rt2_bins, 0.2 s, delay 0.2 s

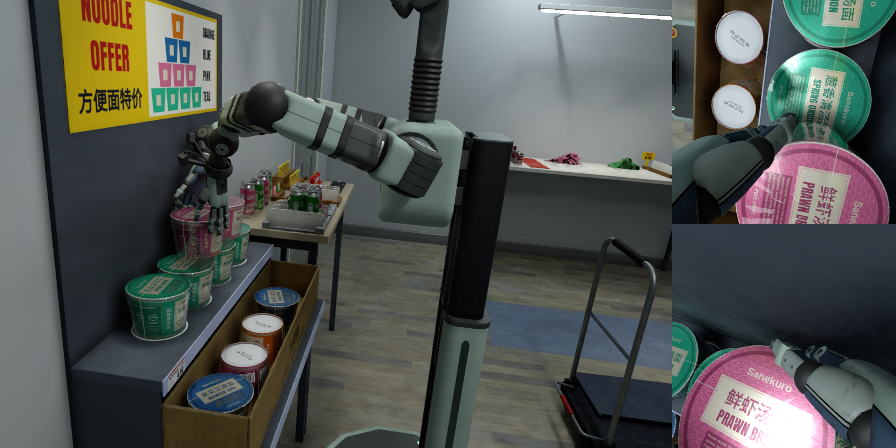R 608 -27 427, -57 64 -51, 69 4 -72, 35, tips 57 74 73, 28 118 84, 4 127 89, -18 119 84. L 584 32 439, 72 -50 -49, 49 -13 86, 35, tips 57 -74 72, 28 -116 87, 5 -127 88, -19 -119 85. Base. Camera 108 1176 773, 10 -95 -29, -99 -13 7

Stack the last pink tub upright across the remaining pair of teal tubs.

0 128 128 128 128 128 128 139 128 128 128 128 128 128 128 128 128 128 128 128 128 128 128 128 128 128 144 128 128 128 128 128 128 128 128 128 128 128 128 128 128 128
